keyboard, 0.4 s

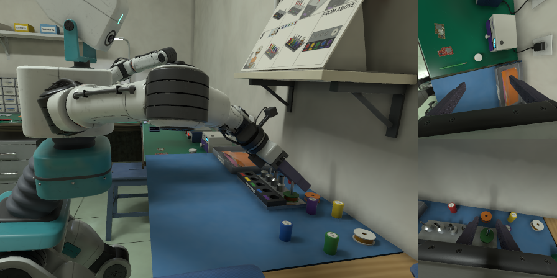R 257 265 709, 74 65 18, 23 0 -97, 51. L -75 157 1154, 36 93 9, 90 -37 21, 128. Base. Camera 326, 1 21 98, 100 -4 0

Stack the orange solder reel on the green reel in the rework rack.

R> d28 f12 w10
